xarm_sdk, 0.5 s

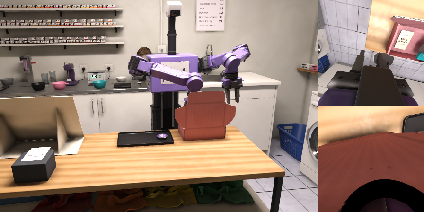R 569 -48 941, 0 0 -100, -14 -99 0, 55. L 566 179 1033, 2 12 -99, -14 -98 -12, 38. Base. Camera 1702 -527 1384, -93 24 -28, 26 97 -1
right.set_servo_cartesian([568.6, -47.7, 940.9, 179.9, -0.2, -7.8])
right.set_gripper_position(494)
left.set_servo_cartesian([565.8, 179.1, 1032.7, -172.9, 0.1, -8.1])
left.set_gripper_position(344)
base.move(0.0, 0.0, 0.0)

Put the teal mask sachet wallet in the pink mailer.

right.set_servo_cartesian([568.5, -47.9, 876.5, 179.9, -0.2, -7.3])
right.set_gripper_position(472)
left.set_servo_cartesian([566.1, 179.3, 1032.4, -172.9, 0.1, -8.1])
base.move(-0.1, 0.0, 0.0)
